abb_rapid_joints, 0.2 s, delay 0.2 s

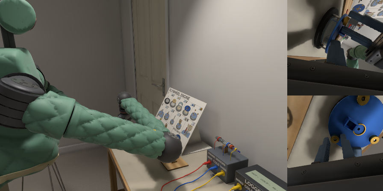R joints 62 8 -82 106 -116 101 141, 556 219 55, 0 0 -100, -73 -68 0, 26. L joints 5 77 -47 136 153 3 -3, 494 221 51, 53 -78 -31, 32 -16 94, 0. Torso joints 689. Base. Camera 178 -965 615, 37 89 -26, 92 -40 -5
T_ROB_R: MoveAbsJ [62.2,7.8,-82.1,106.2,-116.1,100.6,141.0], vmax, fine, tool0;
T_ROB_R: g_MoveTo 25.7;
T_ROB_L: MoveAbsJ [4.7,77.3,-47.4,135.6,152.5,2.5,-3.2], vmax, fine, tool0;
T_ROB_L: g_MoveTo 0.0;
Set_torso [689.2];
Set_base [0.0,0.0,0.0];

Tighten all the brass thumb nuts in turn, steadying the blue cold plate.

T_ROB_R: MoveAbsJ [67.2,9.8,-84.8,108.6,-111.3,97.7,108.7], vmax, fine, tool0;
T_ROB_L: MoveAbsJ [6.2,77.6,-49.1,135.5,152.9,2.8,-3.3], vmax, fine, tool0;
